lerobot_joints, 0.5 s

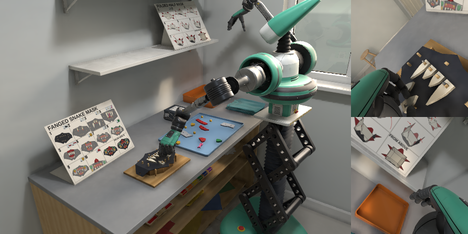R joints 106 53 -53 80 -104 104 -164, 509 -333 570, 0 0 -100, 99 10 0, 96, tips 15 -12 123, 21 106 124, 4 106 125, -13 107 122, -28 104 102. L joints 61 96 -95 113 42 -77 124, 282 555 68, -6 2 -100, 0 -100 -2, 6, tips 18 -32 107, 18 -60 108, 7 -45 63, -10 -42 56, -22 -42 51. Torso joints 351. Base. Camera -637 1414 827, 65 -65 -40, -71 -70 -2
{"right_j1.pos": 106.0, "right_j2.pos": 53.2, "right_j3.pos": -53.4, "right_j4.pos": 79.7, "right_j5.pos": -103.6, "right_j6.pos": 103.6, "right_j7.pos": -164.0, "right_grip.pos": 100, "right_thumb_x.pos": 15.0, "right_thumb_y.pos": -12.0, "right_thumb_z.pos": 123.1, "right_index_x.pos": 21.1, "right_index_y.pos": 105.7, "right_index_z.pos": 124.2, "right_middle_x.pos": 4.0, "right_middle_y.pos": 106.3, "right_middle_z.pos": 125.3, "right_ring_x.pos": -12.5, "right_ring_y.pos": 106.7, "right_ring_z.pos": 121.6, "right_little_x.pos": -28.2, "right_little_y.pos": 104.4, "right_little_z.pos": 102.2, "left_j1.pos": 60.9, "left_j2.pos": 95.8, "left_j3.pos": -95.3, "left_j4.pos": 112.7, "left_j5.pos": 42.4, "left_j6.pos": -76.7, "left_j7.pos": 124.3, "left_grip.pos": 6, "left_thumb_x.pos": 17.7, "left_thumb_y.pos": -31.7, "left_thumb_z.pos": 106.7, "left_index_x.pos": 18.0, "left_index_y.pos": -60.4, "left_index_z.pos": 108.1, "left_middle_x.pos": 6.7, "left_middle_y.pos": -44.9, "left_middle_z.pos": 63.0, "left_ring_x.pos": -9.8, "left_ring_y.pos": -42.0, "left_ring_z.pos": 56.0, "left_little_x.pos": -22.1, "left_little_y.pos": -41.9, "left_little_z.pos": 50.8, "t1.pos": 351.4, "forward.pos": 0.0, "left.pos": 0.0, "turn_left.pos": 0.0}

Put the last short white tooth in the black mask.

{"right_j1.pos": 106.0, "right_j2.pos": 53.2, "right_j3.pos": -53.4, "right_j4.pos": 79.7, "right_j5.pos": -103.6, "right_j6.pos": 103.6, "right_j7.pos": -164.0, "right_grip.pos": 100, "right_thumb_x.pos": 14.9, "right_thumb_y.pos": -12.0, "right_thumb_z.pos": 123.1, "right_index_x.pos": 21.1, "right_index_y.pos": 105.6, "right_index_z.pos": 124.3, "right_middle_x.pos": 3.9, "right_middle_y.pos": 106.3, "right_middle_z.pos": 125.3, "right_ring_x.pos": -12.6, "right_ring_y.pos": 106.7, "right_ring_z.pos": 121.6, "right_little_x.pos": -28.2, "right_little_y.pos": 104.3, "right_little_z.pos": 102.2, "left_j1.pos": 59.6, "left_j2.pos": 93.8, "left_j3.pos": -96.3, "left_j4.pos": 110.6, "left_j5.pos": 41.4, "left_j6.pos": -75.1, "left_j7.pos": 125.7, "left_grip.pos": 0, "left_thumb_x.pos": 17.8, "left_thumb_y.pos": -42.7, "left_thumb_z.pos": 101.7, "left_index_x.pos": 20.0, "left_index_y.pos": -48.4, "left_index_z.pos": 101.1, "left_middle_x.pos": 6.7, "left_middle_y.pos": -44.6, "left_middle_z.pos": 63.6, "left_ring_x.pos": -10.8, "left_ring_y.pos": -43.0, "left_ring_z.pos": 56.0, "left_little_x.pos": -21.4, "left_little_y.pos": -41.1, "left_little_z.pos": 51.3, "t1.pos": 351.4, "forward.pos": 0.2, "left.pos": 0.3, "turn_left.pos": 0.0}
